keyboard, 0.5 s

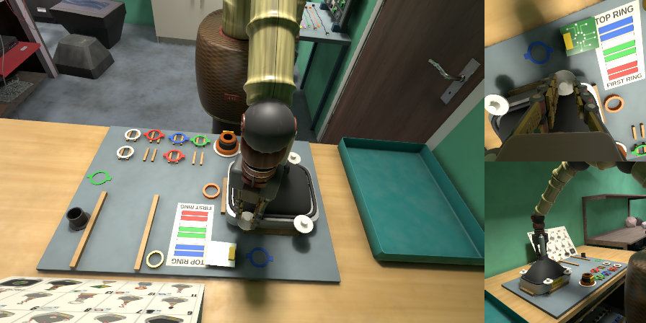R 66 533 300, 0 100 1, -96 0 30, 26. Base. Camera 1400, 8 75 66, 99 -10 0

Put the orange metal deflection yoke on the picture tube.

> a1 r22 q1 z40
